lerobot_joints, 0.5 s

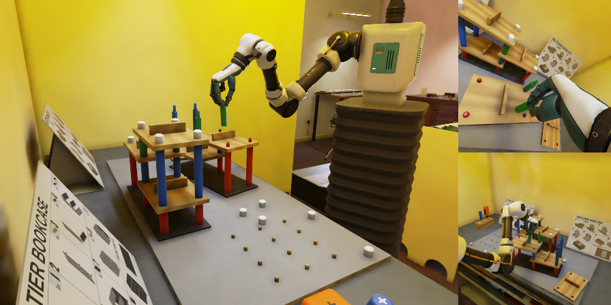R joints 33 28 106 6 -107 33, 504 -428 297, 1 -1 -100, 79 -61 1, 2, tips 14 37 124, 23 52 125, 7 55 125, -10 43 56, -22 42 50. Torso joints 447. Base. Camera 1380 225 450, -78 -55 -30, -58 81 1
{"j1.pos": 32.9, "j2.pos": 28.3, "j3.pos": 105.6, "j4.pos": 6.5, "j5.pos": -106.9, "j6.pos": 32.7, "grip.pos": 2, "thumb_x.pos": 13.9, "thumb_y.pos": 37.2, "thumb_z.pos": 123.6, "index_x.pos": 23.3, "index_y.pos": 52.4, "index_z.pos": 125.1, "middle_x.pos": 6.5, "middle_y.pos": 55.2, "middle_z.pos": 125.2, "ring_x.pos": -9.8, "ring_y.pos": 43.1, "ring_z.pos": 55.5, "little_x.pos": -21.8, "little_y.pos": 41.7, "little_z.pos": 50.5, "t1.pos": 447.4, "forward.pos": 0.0, "left.pos": 0.0, "turn_left.pos": 0.0}

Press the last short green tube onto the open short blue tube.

{"j1.pos": 22.5, "j2.pos": 40.8, "j3.pos": 111.4, "j4.pos": 18.1, "j5.pos": -99.9, "j6.pos": 39.3, "grip.pos": 0, "thumb_x.pos": 17.9, "thumb_y.pos": 51.2, "thumb_z.pos": 118.6, "index_x.pos": 21.4, "index_y.pos": 45.0, "index_z.pos": 122.0, "middle_x.pos": 5.5, "middle_y.pos": 48.0, "middle_z.pos": 121.4, "ring_x.pos": -9.9, "ring_y.pos": 43.3, "ring_z.pos": 55.2, "little_x.pos": -21.4, "little_y.pos": 41.7, "little_z.pos": 50.5, "t1.pos": 447.4, "forward.pos": -0.1, "left.pos": -0.1, "turn_left.pos": 0.0}
